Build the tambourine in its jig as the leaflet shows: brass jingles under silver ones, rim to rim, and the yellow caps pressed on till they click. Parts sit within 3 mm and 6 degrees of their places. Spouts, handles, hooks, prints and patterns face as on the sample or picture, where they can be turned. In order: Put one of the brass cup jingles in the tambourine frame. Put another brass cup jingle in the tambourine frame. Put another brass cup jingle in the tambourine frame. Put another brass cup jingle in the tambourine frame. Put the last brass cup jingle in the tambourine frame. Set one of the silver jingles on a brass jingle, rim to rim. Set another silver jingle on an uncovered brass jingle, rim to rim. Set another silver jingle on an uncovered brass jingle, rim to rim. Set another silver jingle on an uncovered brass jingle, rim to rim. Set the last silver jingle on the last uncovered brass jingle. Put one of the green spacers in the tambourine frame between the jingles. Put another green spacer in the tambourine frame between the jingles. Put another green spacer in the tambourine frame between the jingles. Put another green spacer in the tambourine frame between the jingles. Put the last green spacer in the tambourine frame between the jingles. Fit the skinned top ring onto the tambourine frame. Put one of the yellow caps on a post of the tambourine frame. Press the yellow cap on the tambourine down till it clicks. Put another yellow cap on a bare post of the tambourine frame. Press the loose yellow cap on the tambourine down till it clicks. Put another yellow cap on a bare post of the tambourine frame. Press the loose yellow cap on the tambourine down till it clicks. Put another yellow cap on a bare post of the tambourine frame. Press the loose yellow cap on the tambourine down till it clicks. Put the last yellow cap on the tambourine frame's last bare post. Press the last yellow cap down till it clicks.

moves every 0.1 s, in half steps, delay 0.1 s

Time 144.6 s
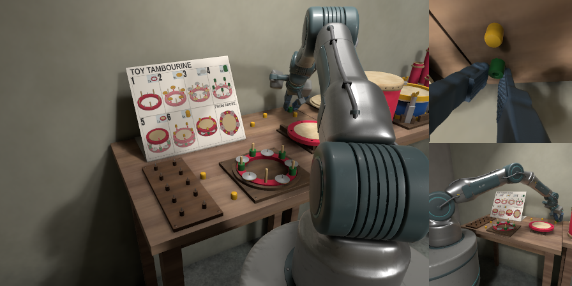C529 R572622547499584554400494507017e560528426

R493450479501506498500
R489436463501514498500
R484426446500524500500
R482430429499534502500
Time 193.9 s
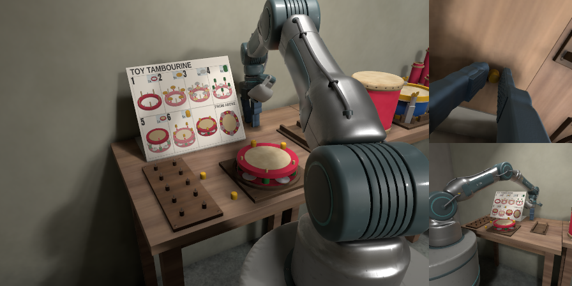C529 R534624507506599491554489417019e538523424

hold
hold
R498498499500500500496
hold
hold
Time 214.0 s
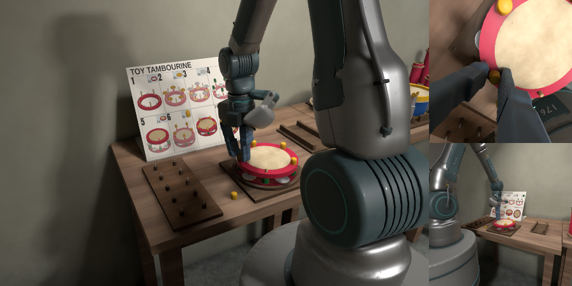C529 R517610427508599493579489440019e532472374

R501468498505500504500
R494468501507500508500
R485480509507500511500
R483496512507500511500
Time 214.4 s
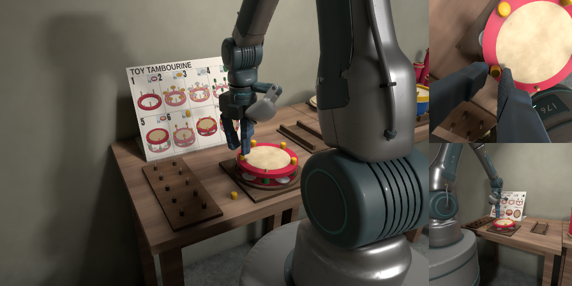C529 R517605427504600497580495440019e534470369

R491502508
R497504500503500502500
R500506500
R501510498
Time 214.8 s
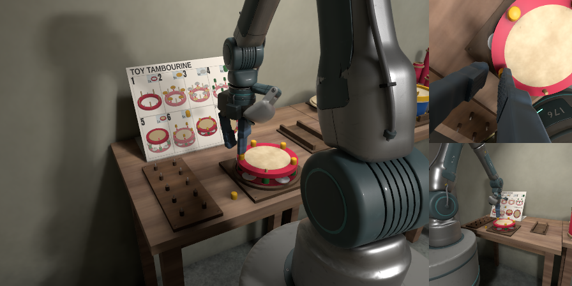C529 R515606429500600500580500440019e534469369

R501514498
R500518497
R500526497
R500532497
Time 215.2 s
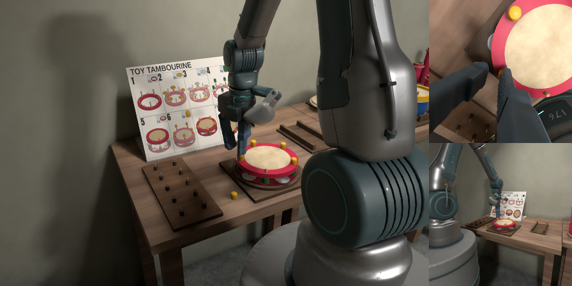C529 R515606429500600500580500440019e534470370

R500540497
R500542497
hold
hold
R502528497
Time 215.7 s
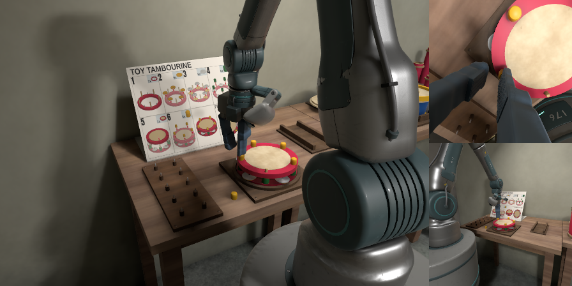C529 R515606429500600500580500439019e534470370

R502514497
R500496497
R501482493
R498476470498498499500
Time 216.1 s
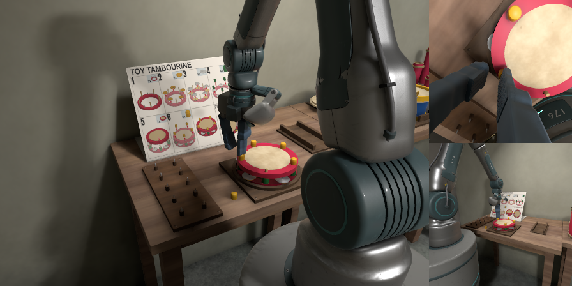C529 R514606429500600499580499440019e534469369

R495482442498498496500
R490498423497496495500
R489514414495496493500
R491534424495496493500
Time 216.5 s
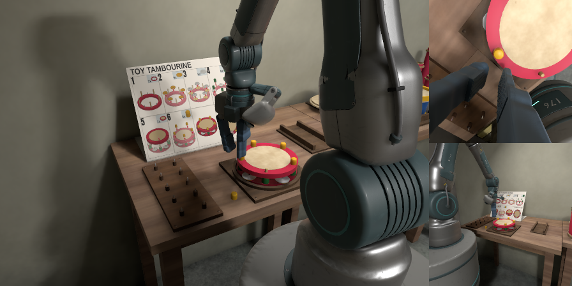C529 R513604416504600497581496441019e534466360

R494550439495496493500
R496552456494498495500
R496544469495498496500
R498530480
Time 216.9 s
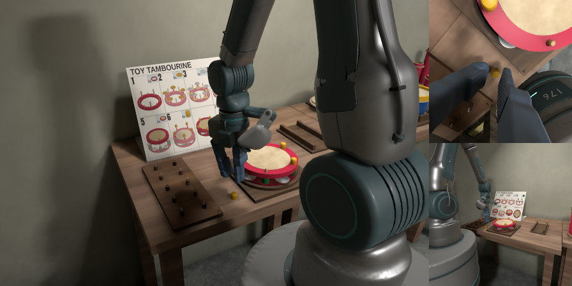C529 R512614404509599494582489443019e528469365

R499518489
hold
R501500498
hold
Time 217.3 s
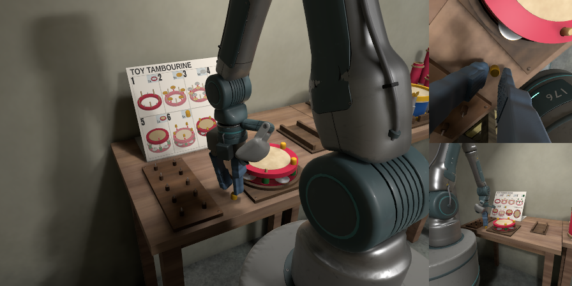C529 R511618402509599494582489444019e527470367

hold
R502508497
R505518497
R505522497
R501522498
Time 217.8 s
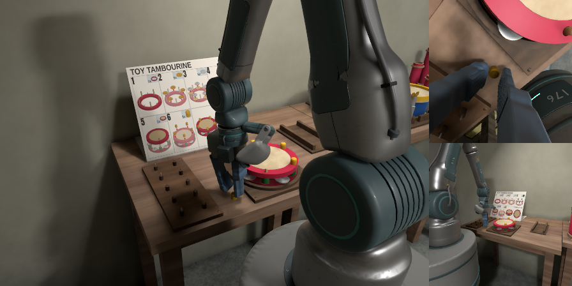C529 R512620402509599494582489444019e526471369

R500516500
R500508500
hold
R501500498500500500495
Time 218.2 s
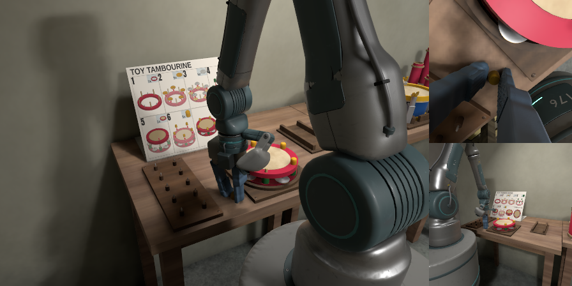C529 R512624402509599494582489444019e524473372

hold
hold
hold
R501498498
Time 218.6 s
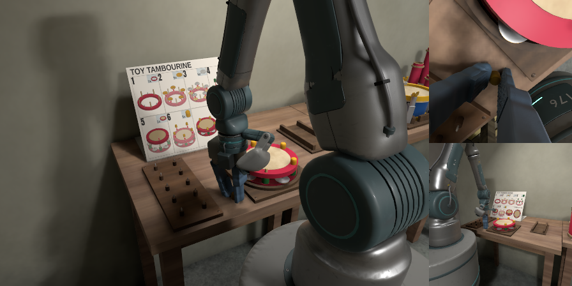C529 R512624402509599493582489444015e524473372

R501494498
R501486498
R501476498
R501472498
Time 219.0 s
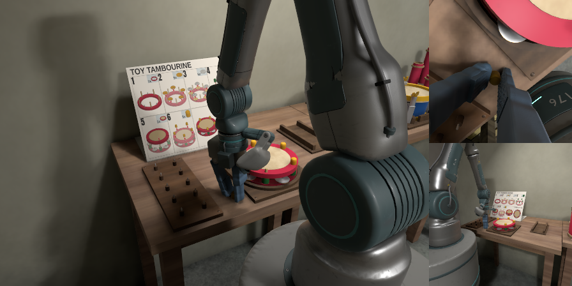C529 R512622402509599493582489444015e526471370

R501480498
hold
hold
hold
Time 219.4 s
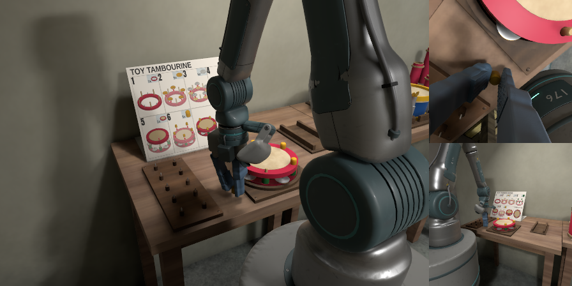C529 R512619402509599493582489444015e527470368

hold
R503486500
R504472501500502500500
R512448504502506501500
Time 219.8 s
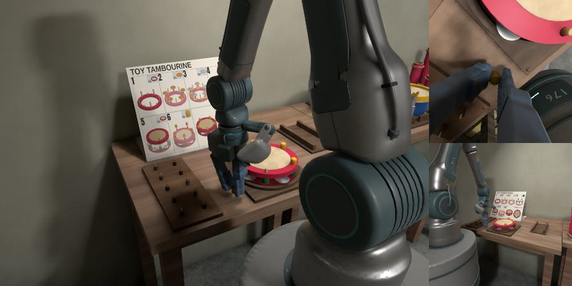C529 R512617402509599493582489444015e528469365

R524432509500508500500
R544440515500508500500
R563462524500510500500
R564488525500510500500
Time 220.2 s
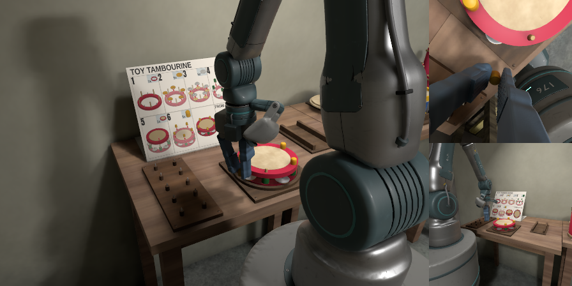C529 R519605405508599493579490439015e537465356

R554508522
R537514514500504497500
R522510507
R509504502501500498500
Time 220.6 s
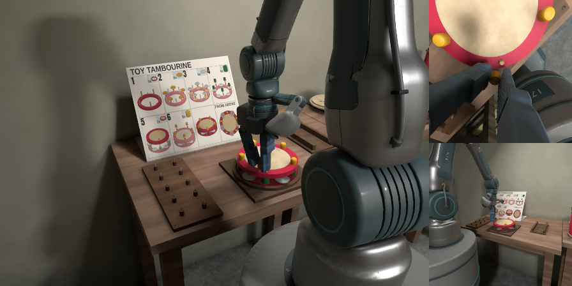C529 R529607410508599492576489436015e539466360

hold
hold
hold
hold
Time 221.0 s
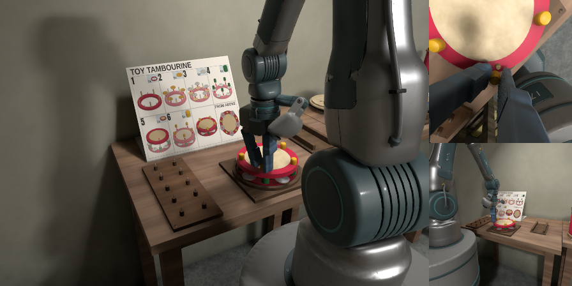C529 R529607410508599493576489436015e539466360

hold
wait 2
R509498505
R517500511
R514500508
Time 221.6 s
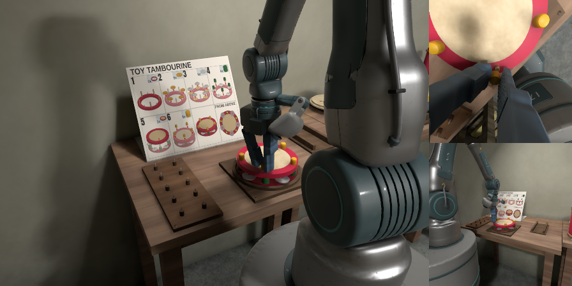C529 R531607411508599493576489436015e540466361

R504502501
R500506497
R500510497
R500510500
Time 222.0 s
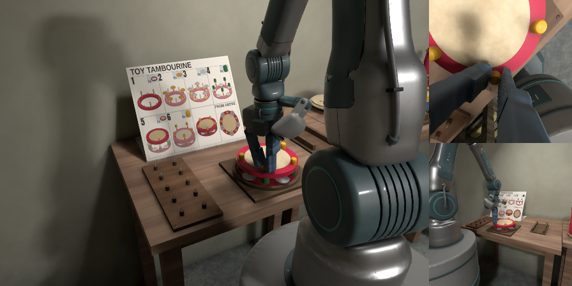C529 R532609412508599493576489436015e539467363

R501506498
R501502498
hold
hold
R498498499500500500504
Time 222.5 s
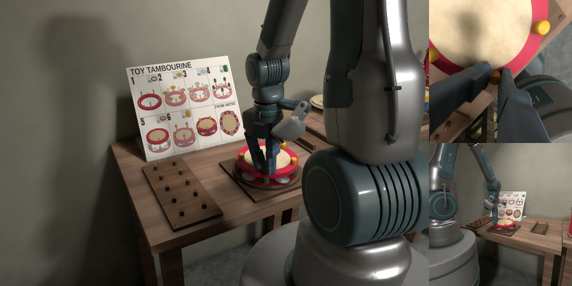C529 R532610412508599493576489436015e539467364

hold
R501500498
hold
R501496498
R500492497
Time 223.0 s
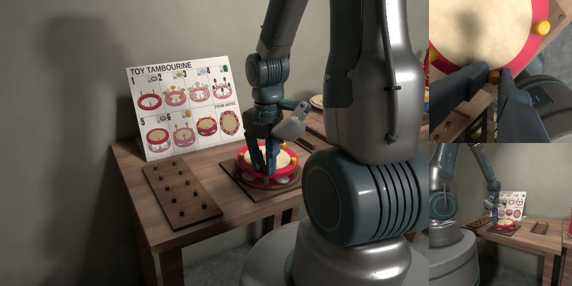C529 R532610412508599493576489436019e539467364

R500482497502500501500
R501468498503500505500
R496468502507500508500
R484480510508500509500
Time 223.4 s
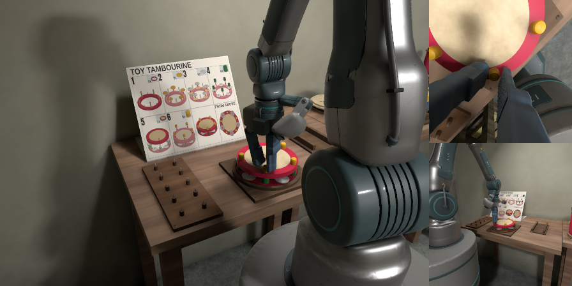C529 R532606412506600495576492436019e541465358

R483494515508500509500
R491502508505500507500
R497506500
R500506497
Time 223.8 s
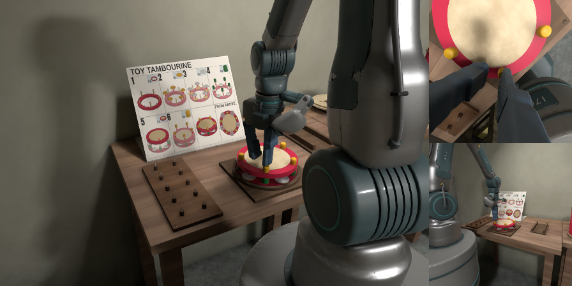C529 R529605414500600499576499435019e541465357

R501510498
R501514498
R501520498
R501526498
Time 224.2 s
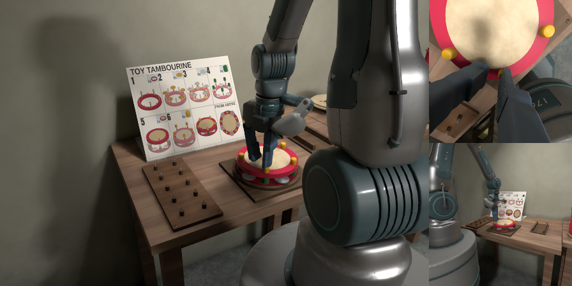C529 R529606414500600499576500435019e541465359

R500534497
R500540497
R501544498
hold
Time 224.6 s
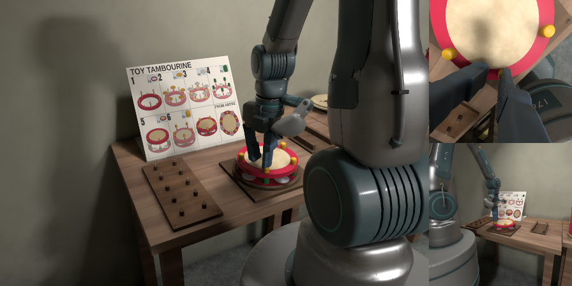C529 R529606414500600500576500435019e541465360

hold
R501530498
R501514498
R501496498
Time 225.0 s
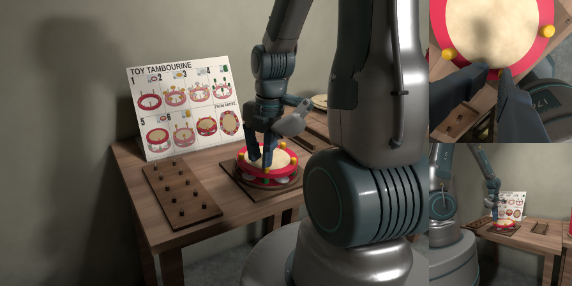C529 R529606414500600499576499435019e541465359

R501478498
R500452500
R501434498502500501521
R502422501
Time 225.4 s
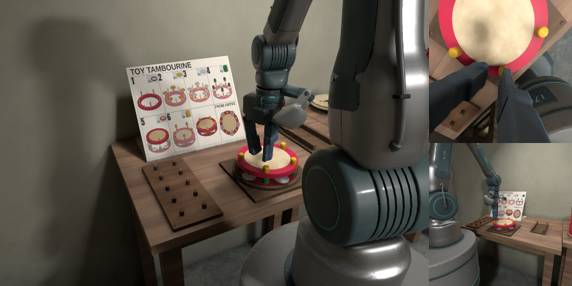C529 R529598414500600500576500435020e543463351

R502420507
R505438519
R507464526
R506488525
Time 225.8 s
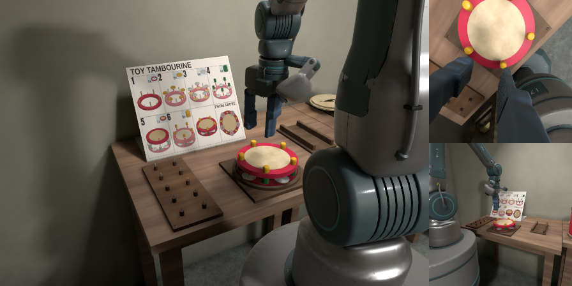C529 R530585418500600500576500435040e545462344

R505500517
R504502508
hold
hold
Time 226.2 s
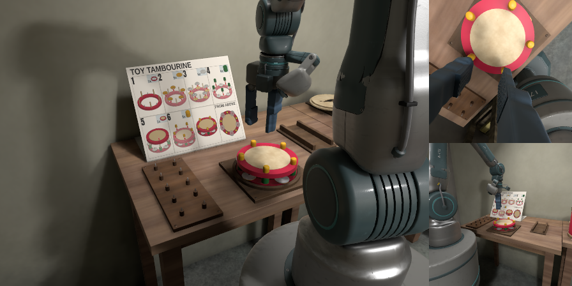C529 R531585421500600499576500435040e544462346

hold
hold
hold
hold
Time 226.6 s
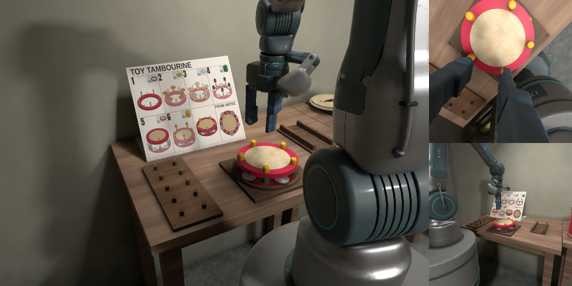C529 R531585421500600499576500435040e544462346

hold
hold
hold
hold
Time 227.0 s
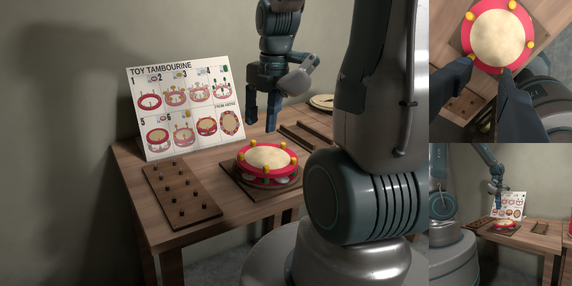C529 R531585421500600499576500435040e544462346

done
